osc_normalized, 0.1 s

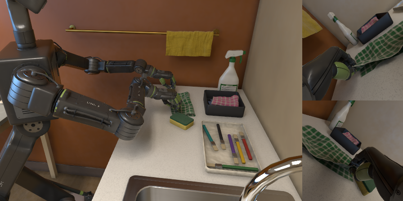R 609 -30 947, 43 -9 -90, 88 -19 44, 0, tips 15 46 121, 20 57 125, 4 55 124, -12 52 122, -27 54 109. L 679 178 947, 43 -11 -89, -83 33 -45, 0, tips 15 -44 123, 21 -56 125, 5 -46 123, -13 -48 121, -27 -49 109. Base. Camera 205 -915 1483, 27 85 -46, 95 -30 0

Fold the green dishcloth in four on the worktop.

[0.001, 0.000, -0.008, -0.011, -0.024, 0.000, 1.00, 0.000, 0.000, 0.000, 0.000, 0.000, 0.000, 0.000, 0.000, 0.000, 0.000, 0.000, 0.000, 0.000, 0.000, 0.000, -0.001, 0.000, -0.014, -0.009, -0.025, 0.001, 1.00, 0.000, 0.000, 0.000, 0.000, 0.000, 0.000, 0.000, 0.000, 0.000, 0.000, 0.000, 0.000, 0.000, 0.000, 0.000, 0.000, 0.000, 0.000]
